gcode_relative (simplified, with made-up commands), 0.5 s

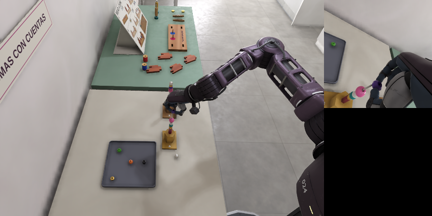R 505 -292 184, 5 -1 -100, 94 -34 5, 6, tips 15 25 90, 15 50 92, 6 37 55, -8 35 50, -18 34 45. Base. Camera 481 272 832, 8 -66 -74, -99 -15 3

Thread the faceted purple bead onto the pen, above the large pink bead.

G91 G1 X3.3 Y1.4 Z-6.6 A0.0 B0.0 C0.0 S0.0
